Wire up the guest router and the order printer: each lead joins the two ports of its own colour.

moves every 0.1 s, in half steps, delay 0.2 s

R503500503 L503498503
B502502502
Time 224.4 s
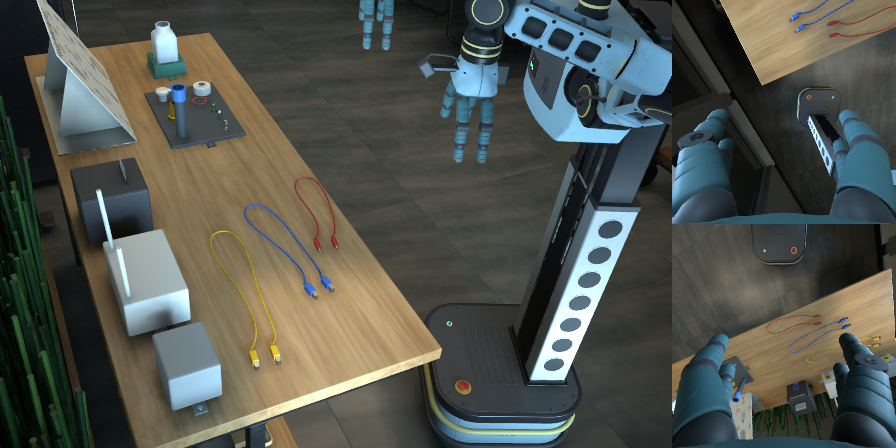C540 R531649576500600500505500400112t519434631i519566631m481566631r481434631e584616627 L565653491500600500495500600112t519566631i519434631m481434631r481566631e637619474

B508506507
B517513513
B525519520
B533525526
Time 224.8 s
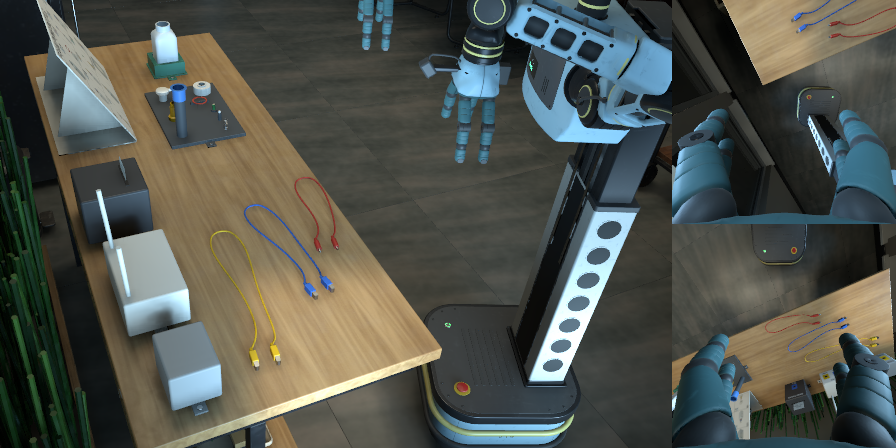C540 R530649573500600500506500400112t519434631i519566631m481566631r481434631e583616625 L565653488500600500494500600112t519566631i519434631m481434631r481566631e637619472

B539530532
R500500497 B543535536
B547538539
B550540541
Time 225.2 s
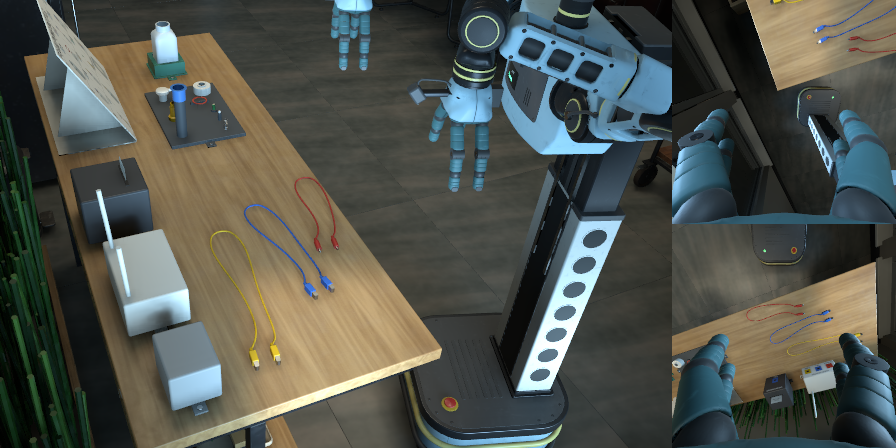C540 R516649549500600500515500401112t519434631i519566631m481566631r481434631e567616608 L559653468500600500485500599112t519566631i519434631m481434631r481566631e633619460

B551541542
B551541542
B550540541
B548538539
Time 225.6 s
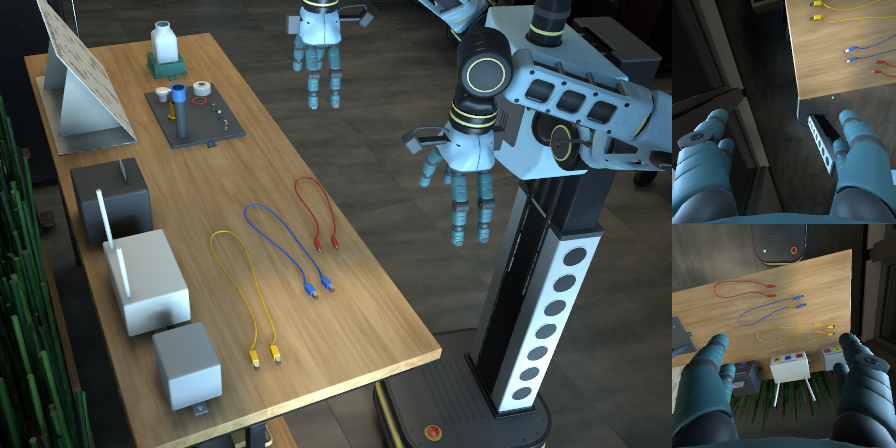C540 R502649512500600500527500404112t519434631i519566631m481566631r481434631e545616578 L555653437500600501473500596112t519566631i519434631m481434631r481566631e629619439

B544535536
B539531532
B533526527
B526520522
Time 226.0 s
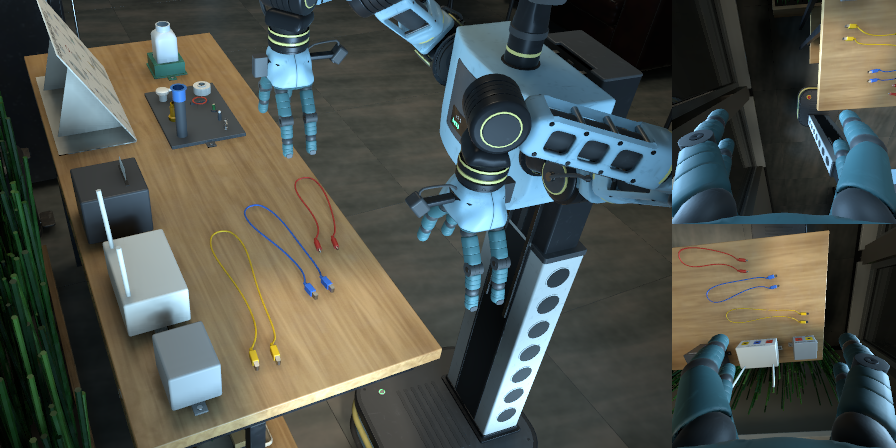C540 R493649477500600500538500407112t519434631i519566631m481566631r481434631e528615547 L554654408500600501462499592112t519566631i519434631m481434631r481566631e628619419

B518513515
B510507508
R504498513
hold
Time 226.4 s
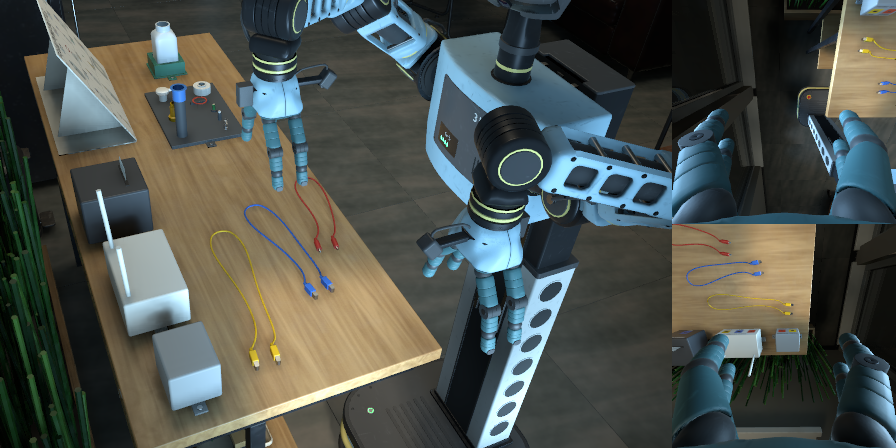C540 R490649458500600501543500410112t519434631i519566631m481566631r481434631e520615529 L555654394500600501457499590112t519566631i519434631m481434631r481566631e628619408

hold
hold
hold
hold
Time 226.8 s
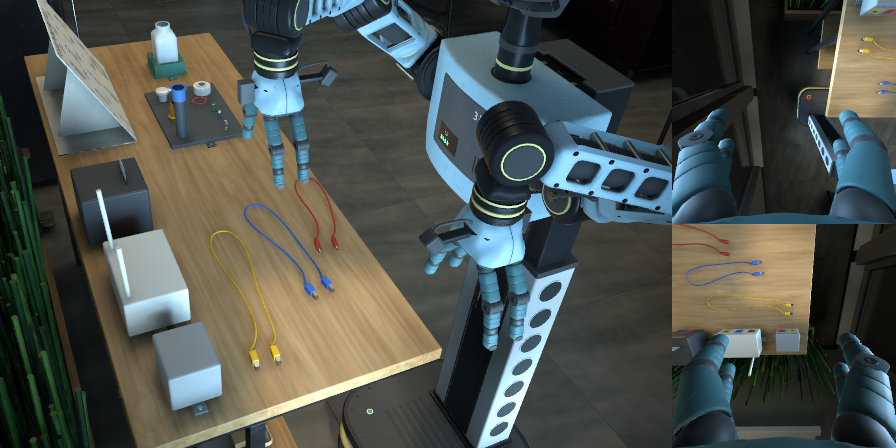C540 R490649460500600500544500410112t519434631i519566631m481566631r481434631e519615527 L556653395500600500456500590112t519566631i519434631m481434631r481566631e628619407

hold
hold
hold
hold
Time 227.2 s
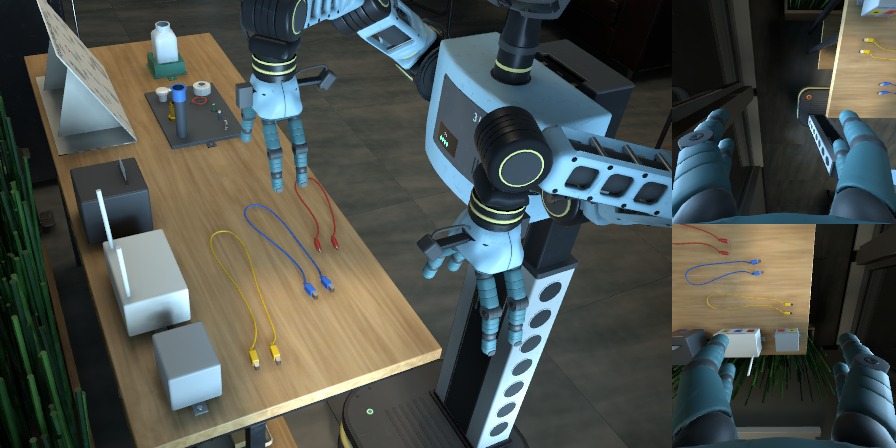C540 R490649459500600500544500410112t519434631i519566631m481566631r481434631e519616527 L555654394500600501456499590112t519566631i519434631m481434631r481566631e628619407

hold
hold
R501502504 L501502504
R503510506e500514497 L501510504e497512500
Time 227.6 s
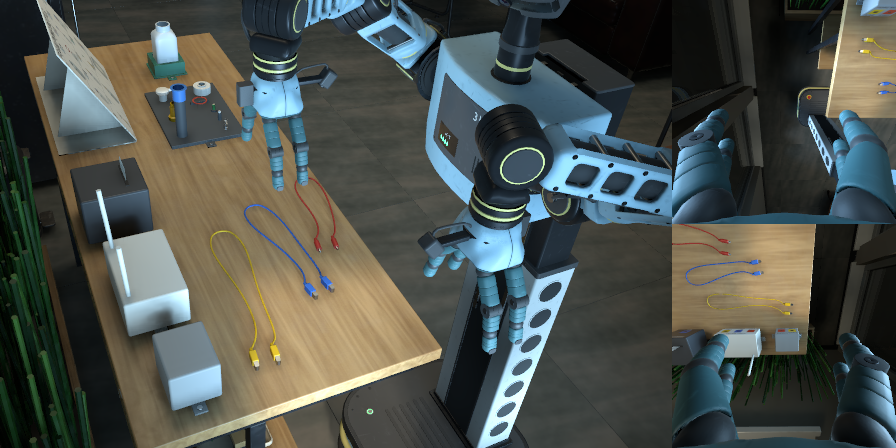C540 R490649459500600500543500410112t519434631i519566631m481566631r481434631e519616527 L555653394500600501456500590112t519566631i519434631m481434631r481566631e628619407

R503524506e502530496 L501524504e497526500
R501542504e502546496 L501540504e497542500
R501558504e497554500 L501556501e499552499
R501564504e496556501 L501562501e500558497
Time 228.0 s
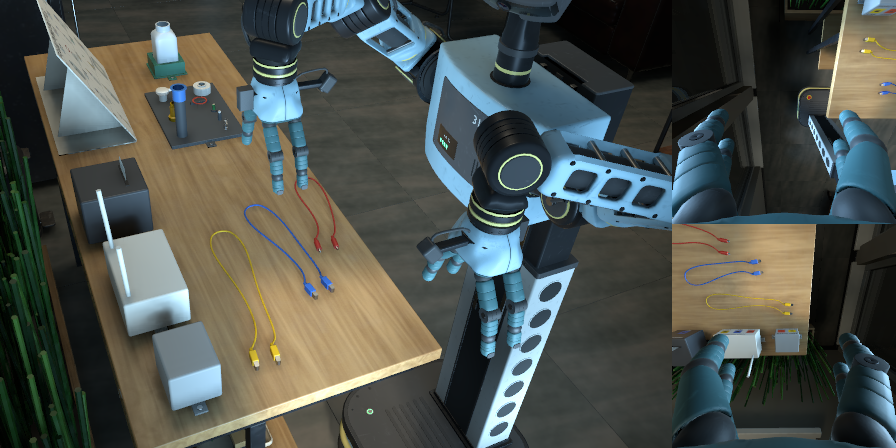C540 R490652459500600500543500410112t519434631i519566631m481566631r481434631e519617527 L555656394500600500456500590112t519566631i519434631m481434631r481566631e628621407

R501564504e496558501 L501562504e500560497
R501558504e499558499 L501558504e499558499
R501554504e500558497 L501554504e499556499
R501552504e500558497 L503552503e497554500
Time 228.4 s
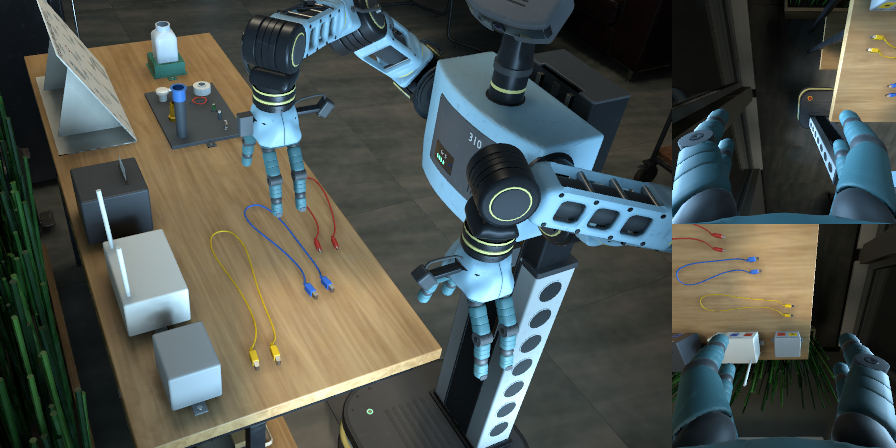C540 R490662459500600500543500410112t519434631i519566631m481566631r481434631e519626528 L555666394500600501456500590112t519566631i519434631m481434631r481566631e628630407

R503552503e502558496 L503550503e497552500
R503552503e502558496 L503552503e497552500
R501552504e502556496 L501550504e497552500
R501550504e502556496 L501550504e497552500
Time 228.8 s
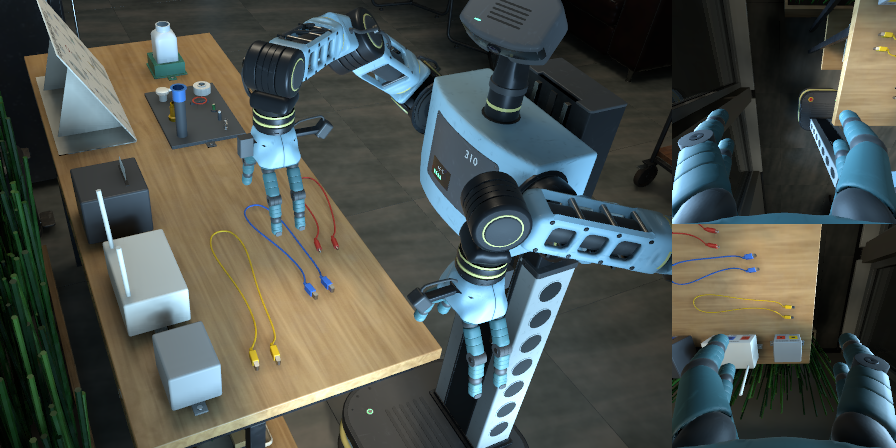C540 R490671459500600500543500410112t519434631i519566631m481566631r481434631e518635528 L555675394500600501456500590112t519566631i519434631m481434631r481566631e628639407

R501550504e502556496 L500548503e497550500
R501542504e503558492 L500542503e496548501
R501530504e505548490 L500530503e496536504
Re503530492
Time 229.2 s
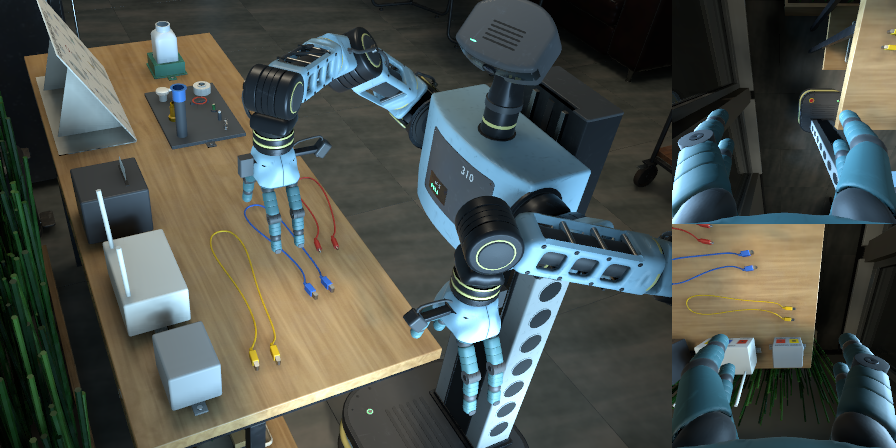C540 R490680459500600500543500410112t519434631i519566631m481566631r481434631e519643528 L555684394500600501456500590112t519566631i519434631m481434631r481566631e628648407

L503504503
hold
hold
hold
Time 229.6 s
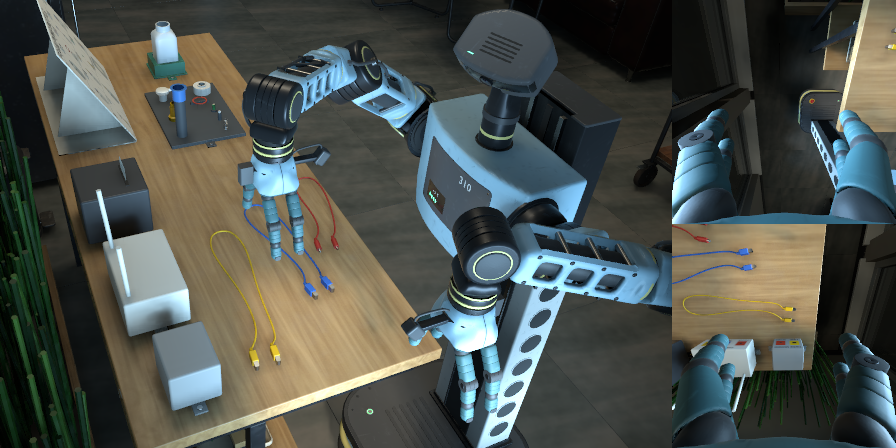C540 R490682459500600500544500410112t519434631i519566631m481566631r481434631e519649527 L555687394500600501456500590112t519566631i519434631m481434631r481566631e628652407

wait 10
R504510504500492503500t500505500i500495500m500495500r500505500 L507518510
R505522506500482506500e485498519 L512540516
R507534507498472510500t500505500 L519566520
R507542507497464511500t500504500i500496500m500496500r500504500 L523580525
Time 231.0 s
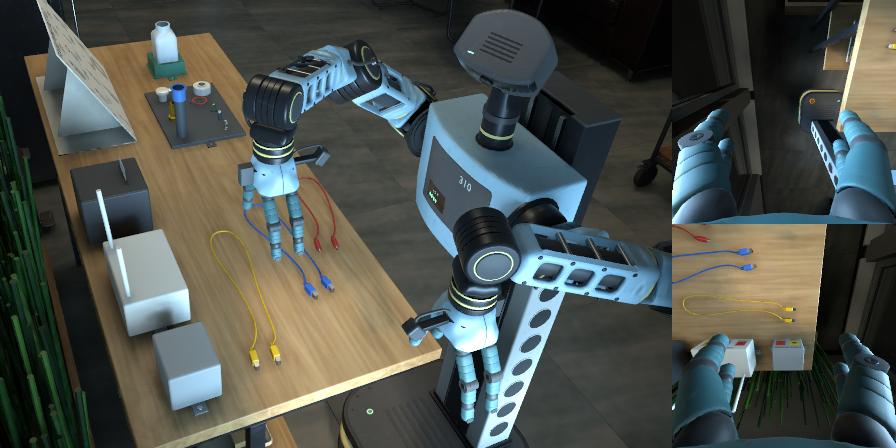C540 R490683459500600500544500410112t519435631i519565631m481565631r481435631e519649527 L556687394500600500456500590112t519566631i519434631m481434631r481566631e628653407

R510550507497458514500t500504500i500496500m500496500r500504500 L525584526
R510554507497454514500t500504500i500496500m500496500r500504500 L522580526e527560482
R510556507497454517500t500504500i500496500m500496500r500504500 L518564522e523540492
R508554509497452517500t500504500i500496500m500496500r500504500 L514548517e516520499
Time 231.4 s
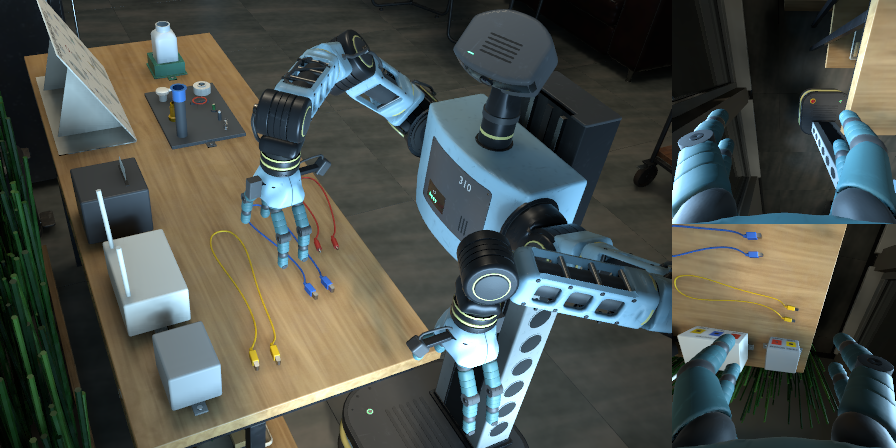C540 R491689460494600499560503420101t519442631i519559631m481559631r481441631e515647533 L559699398500600500456500590112t519566631i519434631m481434631r481566631e633662404

R508554509497452517500t500504500i500496500m500496500r500504500 L510528513
R508554509497454514500t500504500i500496500m500496500r500504500
R508556509497454514500t500504500i500496500m500496500r500504500e485500525
R510556507497454514500t500504500i500496500m500496500r500504500e488500522
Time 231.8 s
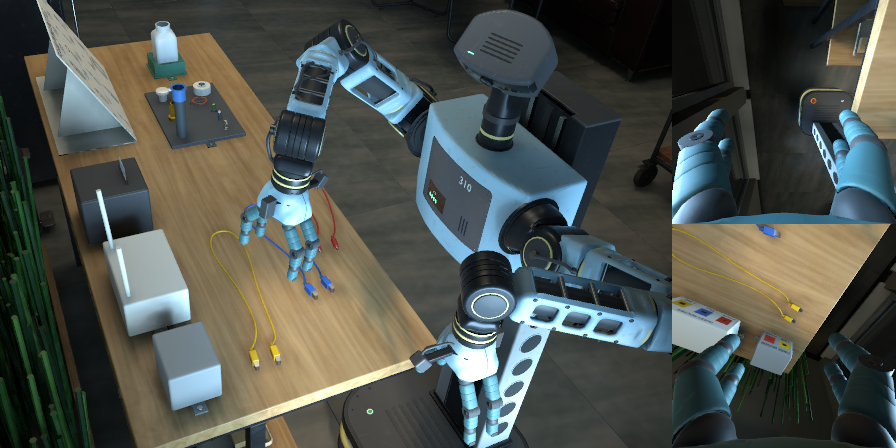C540 R492699460485599494579508439092t519447631i519554632m481554632r481446632e512646539 L561709400500600500456500590112t519566631i519434631m481434631r481566631e637667403

R508556509498452516500t500504500i500496500m500496500r500504500
R508556509498452516500t500504500i500496500m500496500r500504500
R508556509498454516500t500504500i500496500m500496500r500504500
R508556509498454516500t500504499i500496500m500496500r500504500
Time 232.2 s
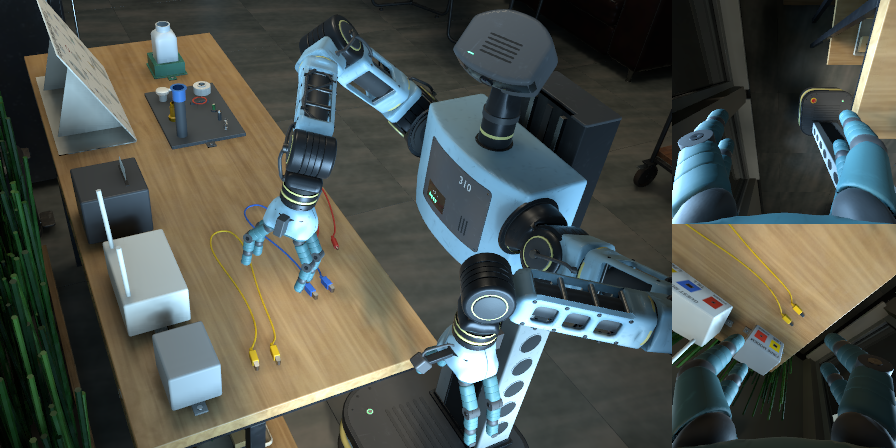C540 R493708461479597488591515462083t519451631i519550631m481550631r481450631e510645544 L561709400500600501456500590112t519566631i519434631m481434631r481566631e637667403

R508556509495454515500t500504496i500496500m500496500r500504500e485508517
R508556509495452515500t500505493i500496498m500496498r500504498e487508515
R508556509497452514500t500505491i500496496m500496496r500504496
R508556509498454516500t500505491i500495492m500495492r500505492
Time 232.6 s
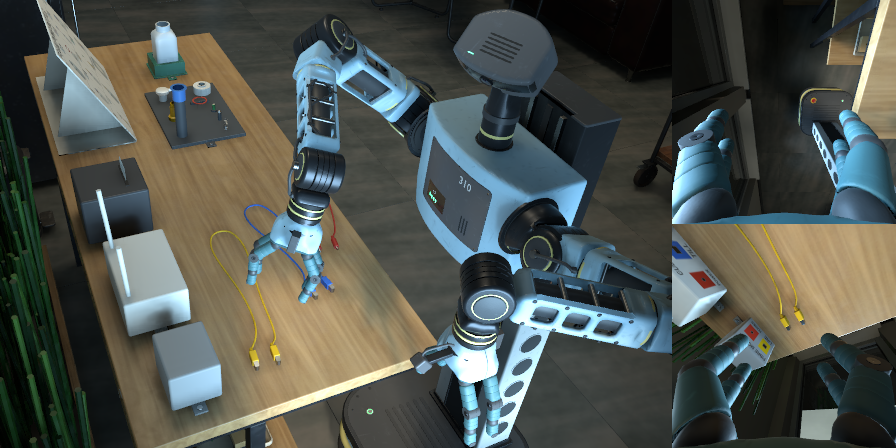C540 R494718462474595481596523487073t519456630i519546631m481546631r481454631e507647547 L561709400500600501456500590112t519566631i519434631m481434631r481566631e637667403

R508552509497458514500t500506493i500495491m500495491r500505491
R507546507498462513500t500506493i500495491m500495491r500505491
R507534507498470510500t500507494i500495492m500495492r500505492
R505526506498478507500t500506494i500494493m500494493r500506493
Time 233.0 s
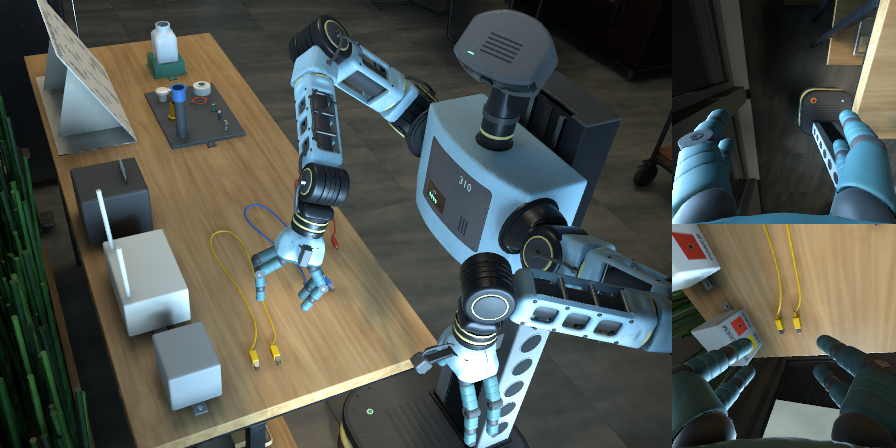C540 R495727462473592472594532512061t519463620i519540625m481540625r481460625e505649549 L561709400500600501456500590112t519566631i519434631m481434631r481566631e637667403

R503514506498486504500t500505495i500493494m500493494r500507494
R501506504t500504496i500493494m500493494r500507494
Rt500503497i500494495m500494495r500506495
R501500501t500503498i500496496m500496496r500504496
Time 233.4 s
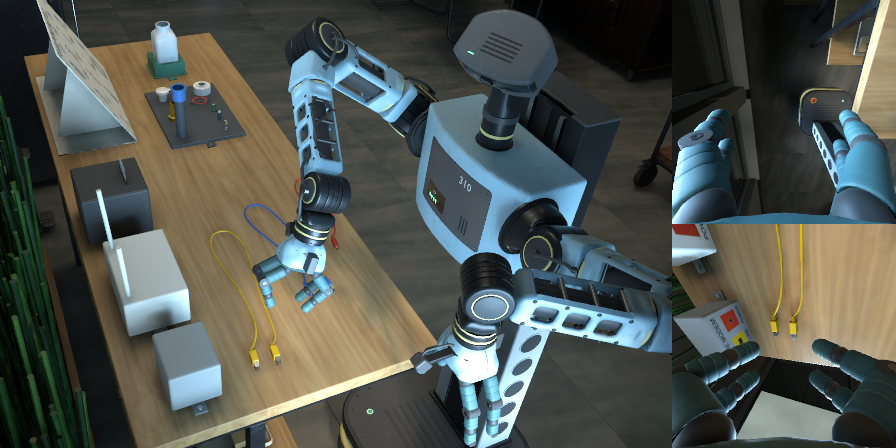C540 R496732463473591467590536525045t519472612i519533616m481533616r481467616e503650550 L561709400500600501456500590112t519566631i519434631m481434631r481566631e637667403

Rt500504499i500497497m500497497r500503497
Rt500504499i500497497m500497497r500503497
Rt500505500i500497498m500497498r500503498
R500498503t500505500i500496499m500496499r500504499
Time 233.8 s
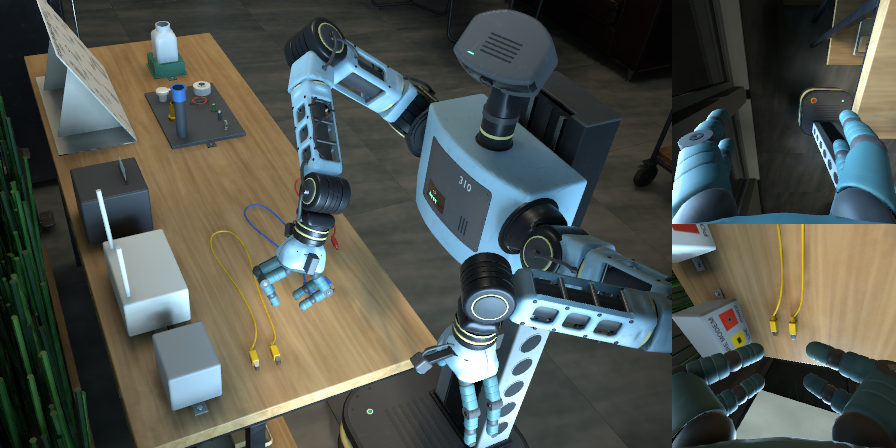C540 R496732463473590467589536526035t519476609i519527611m481527611r481473611e503651550 L561709400500600501456500590112t519566631i519434631m481434631r481566631e637667403

R500498506t500505500i500496499m500496499r500504499 L503498506
Rt500505500i500495500m500495500r500505500
R501498504t500505500i500495500m500495500r500505500
Rt500505500i500495500m500495500r500505500
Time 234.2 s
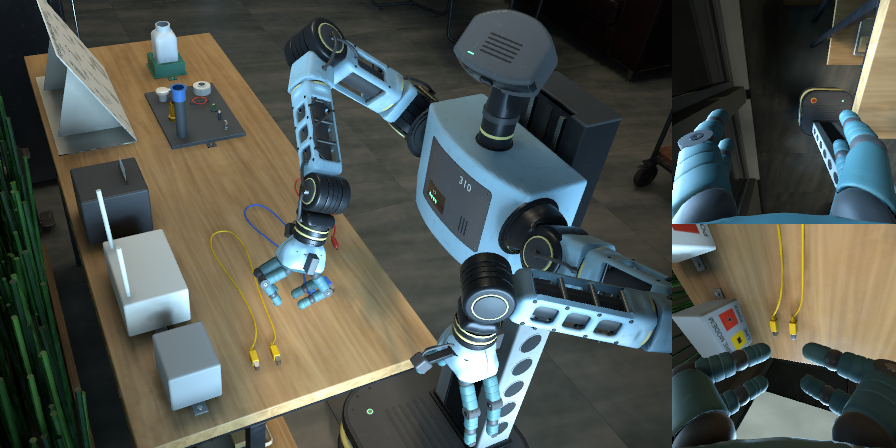C540 R496732463473590467589536526025t519482609i519523609m481523609r481477609e503651550 L561709401500600501456500590112t519566631i519434631m481434631r481566631e637667403

Rt500505500i500495500m500495500r500505500
Rt500505500i500495500m500495500r500505500
Rt500505500i500495500m500495500r500505500
Rt500505500i500495500m500495500r500505500
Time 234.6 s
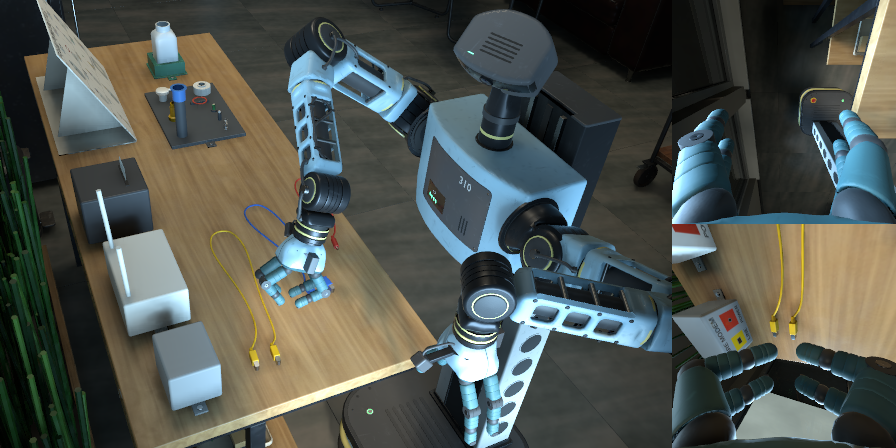C540 R496732463473590467589536526014t519488609i519518609m481518609r481482609e503650551 L562709401500600500456500590112t519566631i519434631m481434631r481566631e637668403

Rt500505500i500495500m500495500r500505500
Ri500495500m500495500r500505500
Ri500495500m500495500r500505500
Ri500495500m500495500r500505500
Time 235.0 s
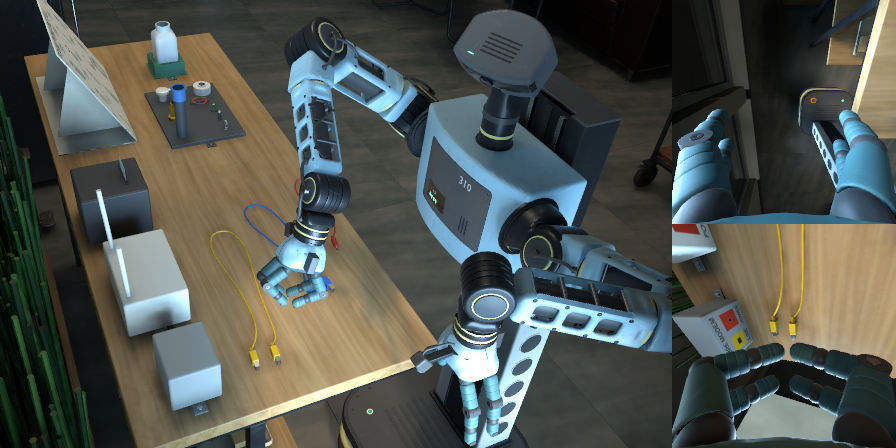C540 R496732463473590467589536526002t519494609i519512609m481512609r481488609e503650551 L562709401500600501456500590112t519566631i519434631m481434631r481566631e637668403

Ri500495500m500495500r500505500
Rt500502499i500498498m500498499r500502499
Rt500503498i500497497m500498498r500502498
hold
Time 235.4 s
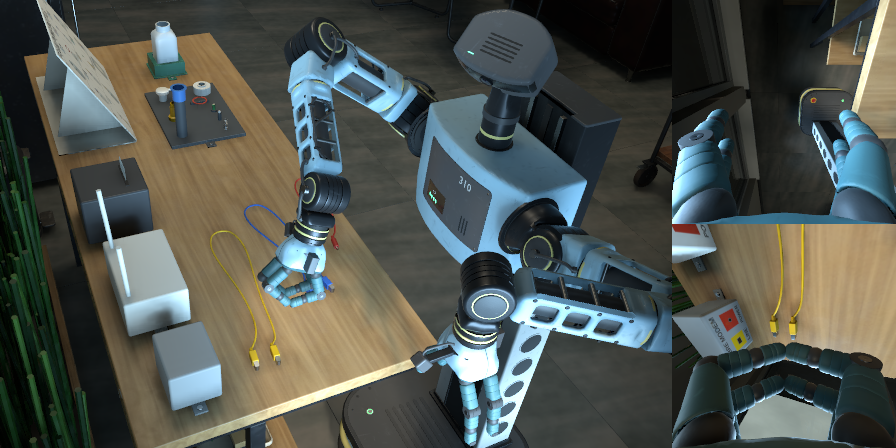C540 R496732463473590467589536526000t519495610i519508610m481507610r481493610e503650551 L562709401500600501456500590112t519566631i519434631m481434631r481566631e637668403

hold
Rt500502499i500497498m500492502r500508502
Rr500497506
Rm500492502r500490507
Rm500492502r500488507
Rm500492501r500490506
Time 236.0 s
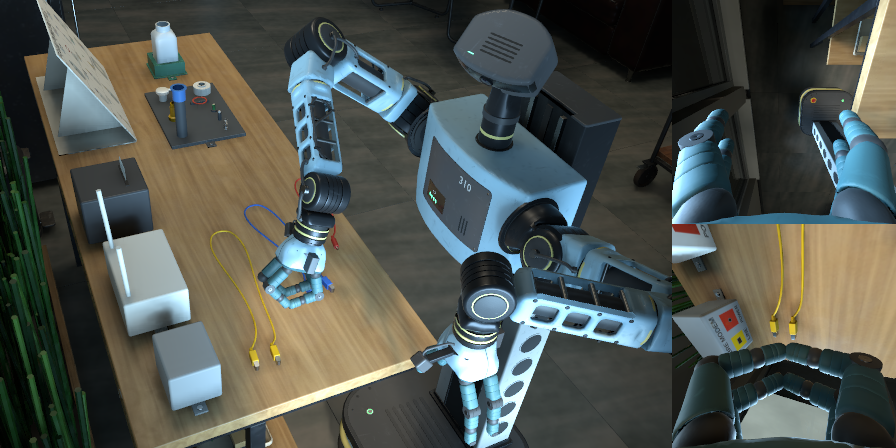C540 R496732463473590467589536526000t519496609i519508609m481505613r481492614e503650551 L562709401500600501456500590112t519566631i519434631m481434631r481566631e637668403

Rm500492501r500493505
Rm500492501r500494505
Rm500495502r500494505
Rm500498504r500494504
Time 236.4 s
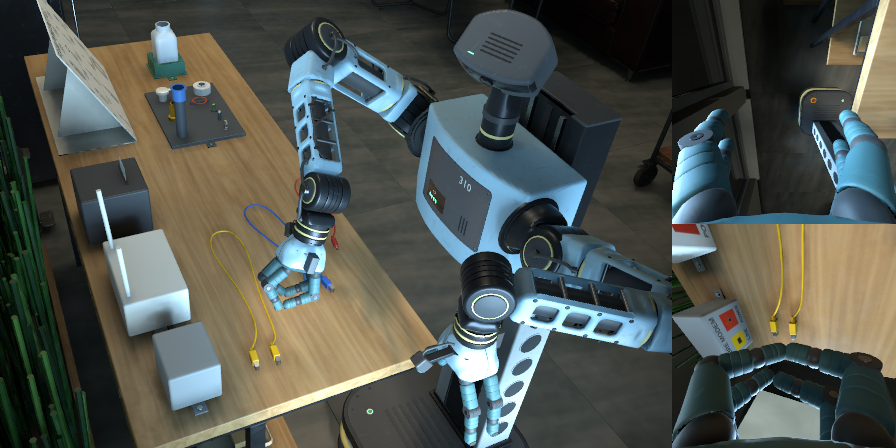C540 R496732463473590467589536526000t519496609i519508609m481495614r481481621e503650551 L562709401500600501456500590112t519566631i519434631m481434631r481566631e637668403

Rm500501505r500494504
Rm500502504r500493504
Rr500493504
Rr500493503
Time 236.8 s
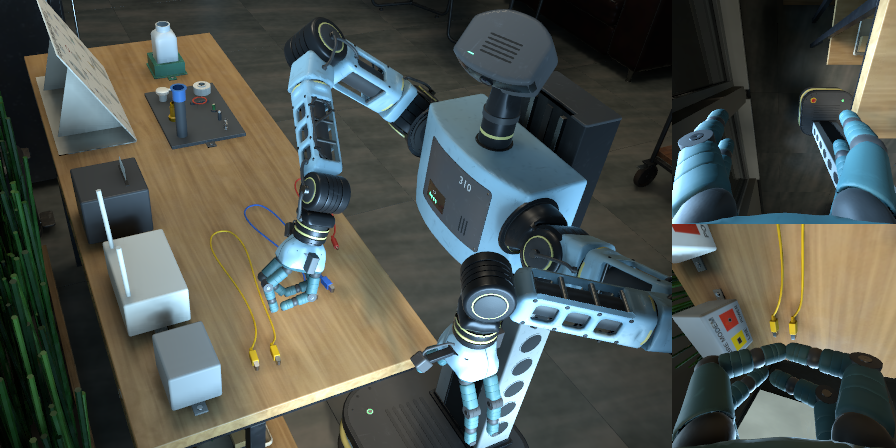C540 R496732463473590467589536526000t519496609i519508609m481493618r481474626e503650551 L562709401500600501456500590112t519566631i519434631m481434631r481566631e637668403

Rr500493503
R500510503r500493503e503498492
R500528503
R499552501r500497501
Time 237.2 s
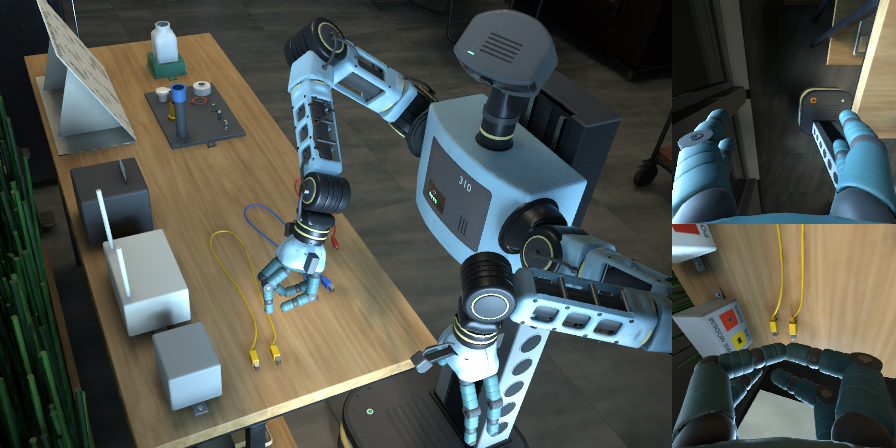C540 R496732463473590467589536526000t519496609i519508609m481494620r481466630e503650551 L562709401500600501456500590112t519566631i519434631m481434631r481566631e637668403

R499572501500502500500
R497584500
R499590501e494534459
R499584501e491540464
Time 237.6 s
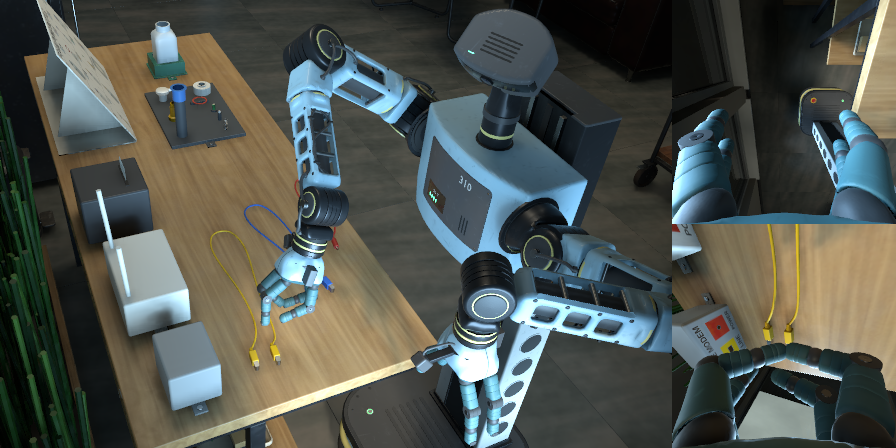C540 R495741463473590467589536526000t519496609i519508609m481494620r481462631e503652548 L562709401500600500456500590112t519566631i519434631m481434631r481566631e637667403

R500574503e484546477
R503558503e482546487
R501542504e486536491
R500526503e492522494
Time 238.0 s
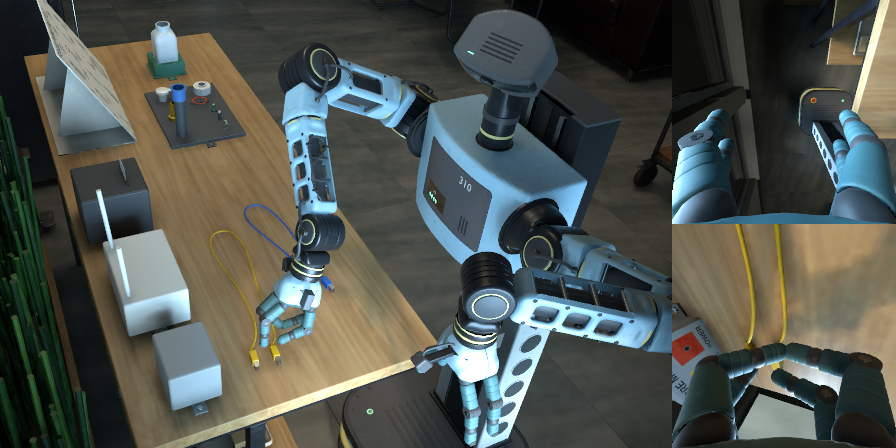C540 R495755462473590467590536526000t519496609i519508609m481494620r481462631e501659542 L562709401500600501456500590112t519566631i519434631m481434631r481566631e637668403

hold
hold
hold
hold
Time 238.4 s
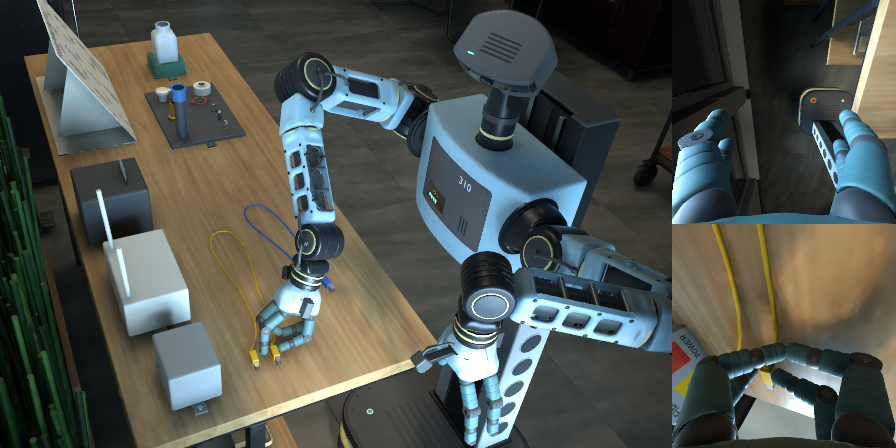C540 R495759463473590467590536525000t519496609i519508609m481494620r481462631e499663541 L562709401500600500456500590112t519566631i519434631m481434631r481566631e637668403

hold
Rr500516500
hold
Rr500520498
Rr500521495
Rm500499500r500520495
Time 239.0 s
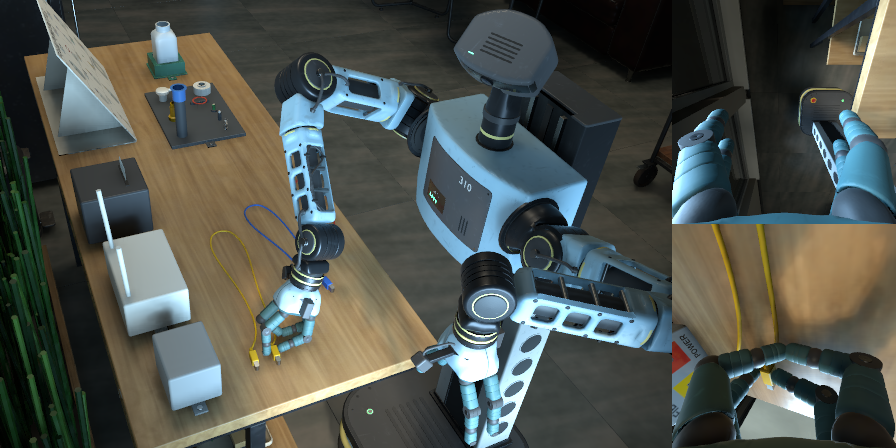C540 R495759463473590467590536525000t519496609i519508609m481494620r481470632e499663541 L562709401500600501456500590112t519566631i519434631m481434631r481566631e637668403

Rm500498499r500520494
Rm500496499r500520494
Rm500494498
Rm500492497
R503504503
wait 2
R501478504
R500452506500502497500
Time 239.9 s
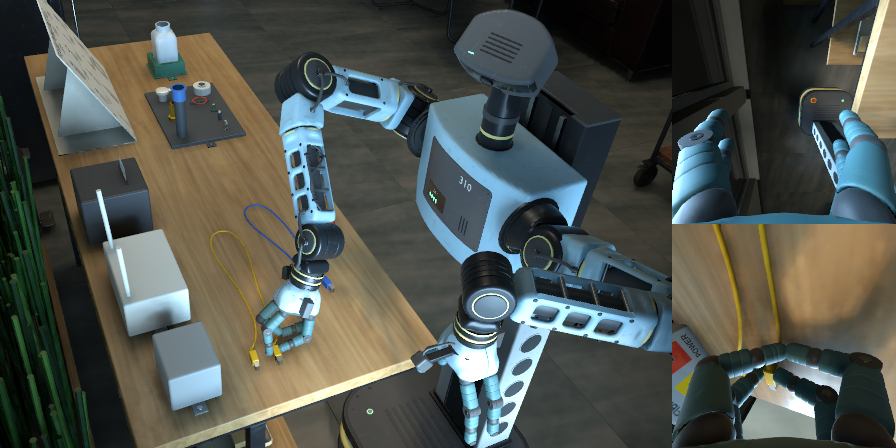C540 R495759462472590467590537525000t519496609i519508609m481495621r481474632e499663541 L562709401500600500456500590112t519566631i519434631m481434631r481566631e637668403

R491434517495508489500
R485432531491516478500
R476450545487522468500
R470468550486526464500
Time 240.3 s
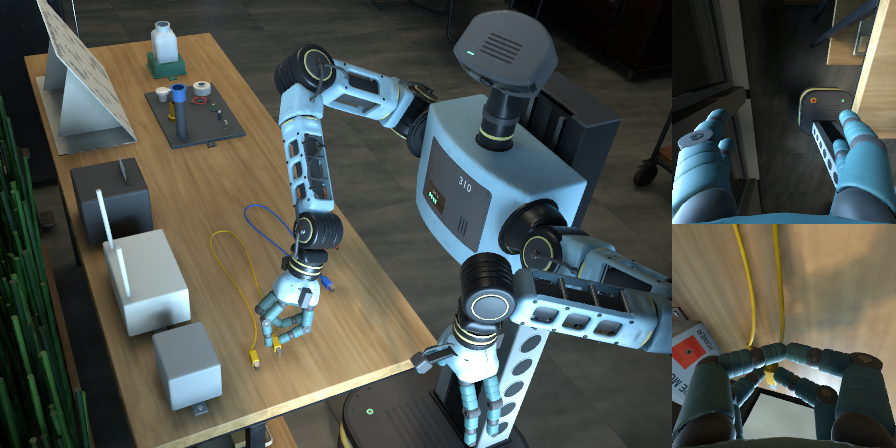C540 R494752464475591467591534523000t519496609i519508609m481496622r481474632e499661544 L562709401500600501456499590112t519566631i519434631m481434631r481566631e637668403

R470482553486528461500
R470488553486528461500e480526587
R472488551486528461500
R470490553484528463500 L503498503
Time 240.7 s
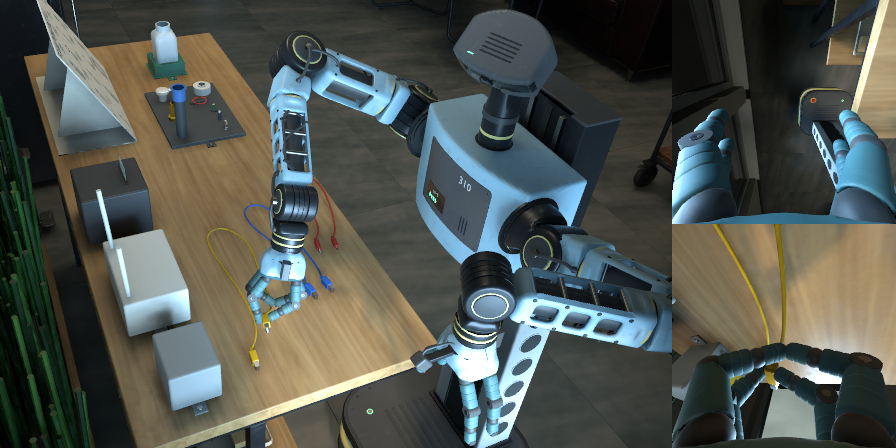C540 R490747471488592462599516507000t519496609i519508609m481496622r481474632e495662559 L561709401500600501456500590112t519566631i519434631m481434631r481566631e637668403

R470490553483528461500
R470492553483528461500
R471492554486528461500
R470492553486528461500
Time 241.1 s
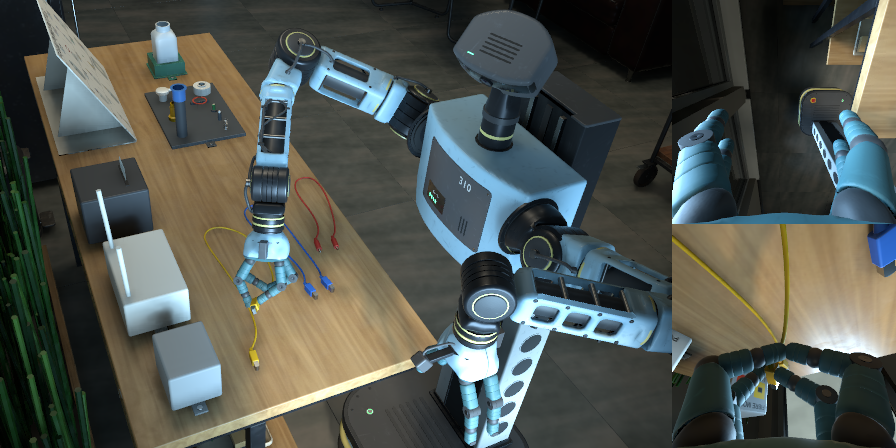C540 R485745480501589454599494490000t519496609i519508609m481496623r481475632e492667574 L562709401500600501456499590112t519566631i519434631m481434631r481566631e637668403

R471492554486528461500e508542567
R470492553486528461500e512538565
R470492553486528461500e515534560
R471492554484528460500
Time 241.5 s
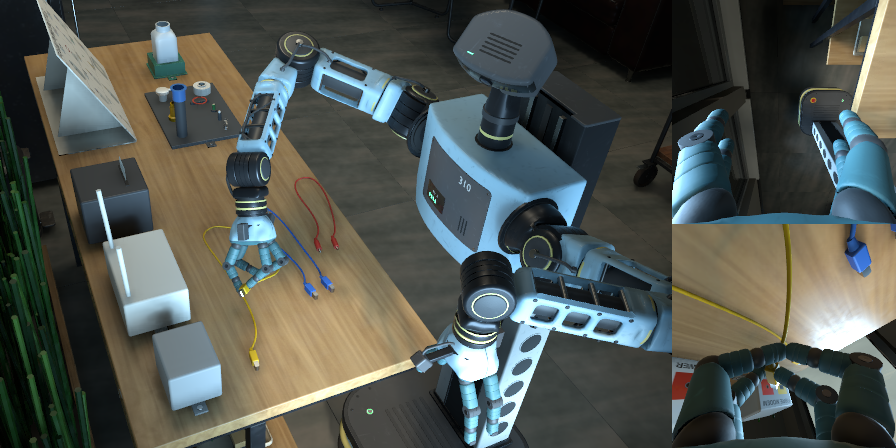C540 R480743488512583446593471476000t519496609i519508609m481496623r481475632e493675587 L562709401500600501456500590112t519566631i519434631m481434631r481566631e637668403

R470492553483528461500
R473492553484528463500
R473492553484528463500
R473490553484528463500
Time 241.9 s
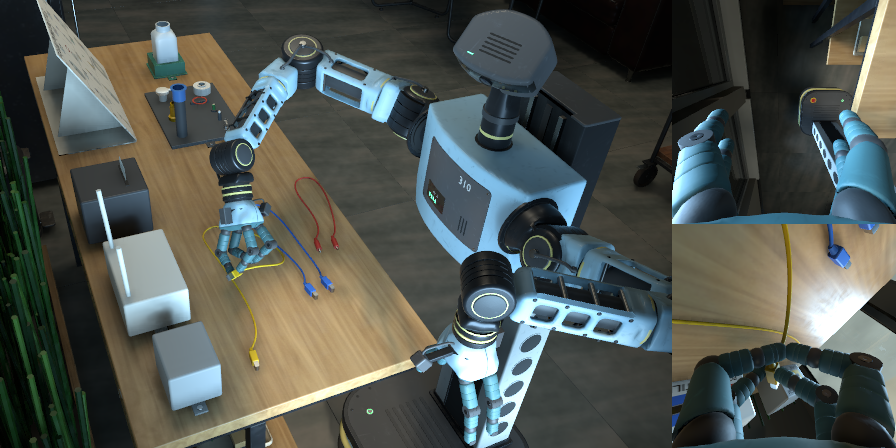C540 R475742496521574436579449466000t519496609i519508609m481496623r481475632e496681597 L562709401500600501456500590112t519566631i519434631m481434631r481566631e637668403

R473492553484528460500
R472492551484528460500
R472492551486528461500
R472492551484528463500
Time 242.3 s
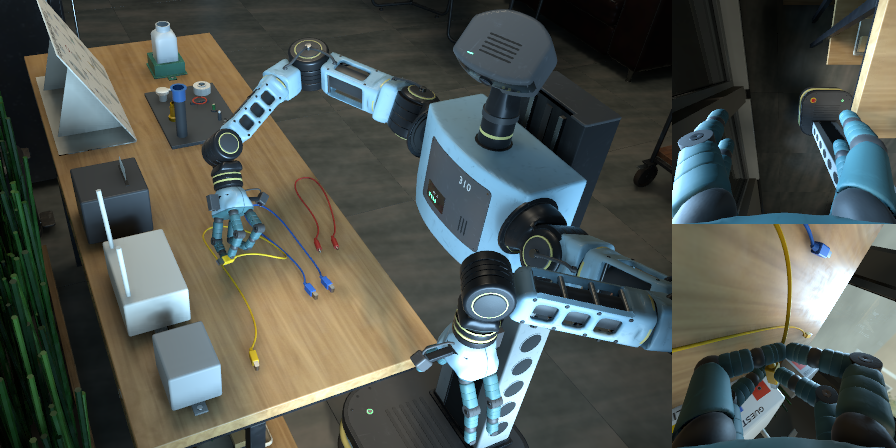C540 R471741505525563426559430460000t519496609i519508609m481496623r481475632e500686605 L562709401500600501456500590112t519566631i519434631m481434631r481566631e637668403

R473492553484528463500
R473494553484528463500e523526528 Le500498500
R470498550484528460500e521528522
R466506546484526463500e517534515
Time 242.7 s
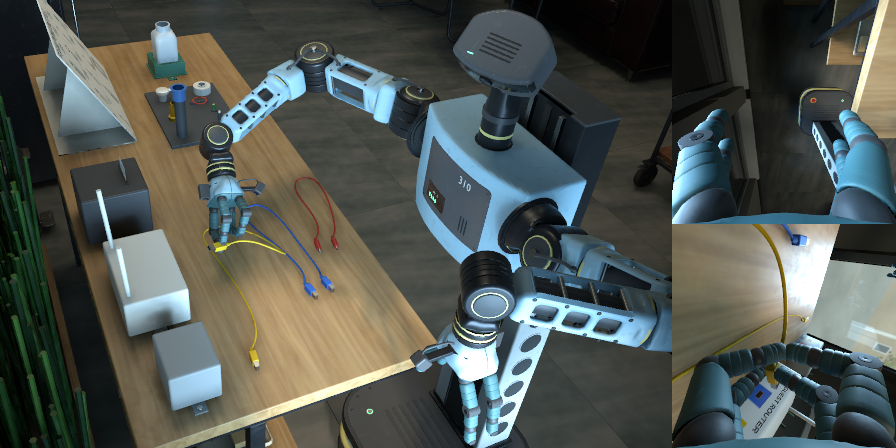C540 R466739513524551417535416459000t519496609i519508609m481496623r481475632e503690611 L562709401500600501456500590112t519566631i519434631m481434631r481566631e637668403

R455526528487520471500e495536491
R447544508492514480500e482546473
R447542490496508490500
R454528483
